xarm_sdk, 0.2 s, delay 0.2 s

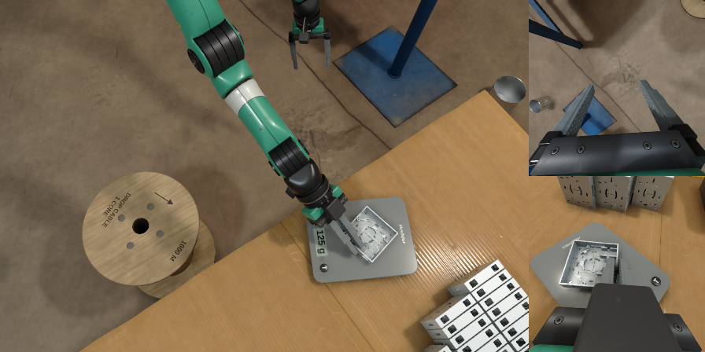R 519 -480 790, 74 -32 -59, -39 -92 0, 8. L 266 33 603, 24 -19 -95, -93 -33 -17, 80. Base. Camera 415 -716 1706, -13 32 -94, 93 36 0
right.set_servo_cartesian([519.1, -479.7, 789.9, 179.7, -53.9, -22.9])
right.set_gripper_position(90)
left.set_servo_cartesian([266.2, 32.8, 603.2, -169.8, -15.0, -72.9])
left.set_gripper_position(850)
base.move(0.0, 0.0, 0.0)

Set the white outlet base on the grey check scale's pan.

right.set_servo_cartesian([519.2, -479.7, 789.9, 179.8, -53.9, -22.9])
right.set_gripper_position(145)
left.set_servo_cartesian([266.1, 32.9, 603.2, -169.9, -15.0, -72.9])
